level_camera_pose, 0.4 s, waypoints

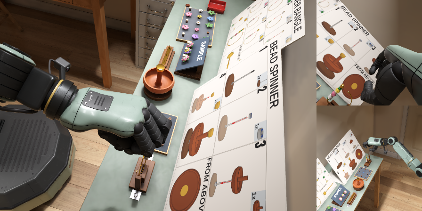R 10 421 217, 45 87 -20, 88 -47 -6, 9, tips 23 36 129, 23 77 131, 8 53 89, -13 48 79. Camera 598, 6 80 60, 100 -8 0
R502605304545587480588453494009t500500500i500500500m500500500r500500500

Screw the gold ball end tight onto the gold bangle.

R502605304545587480588453494010t499501500i500499500r500501499
